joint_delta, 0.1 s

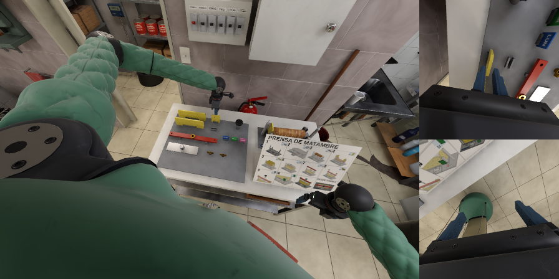R joints -5 55 -26 138 44 -97 52, 412 -304 162, 0 0 -100, 0 -100 0, 110. L joints 78 51 -110 97 78 -62 -22, 742 323 117, 0 0 -100, -95 -31 0, 16. Torso joints 930. Base. Head 29 57. Camera 122 33 855, 47 26 -85, 48 -88 0

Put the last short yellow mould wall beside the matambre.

L482492498486485515501510 B500500500
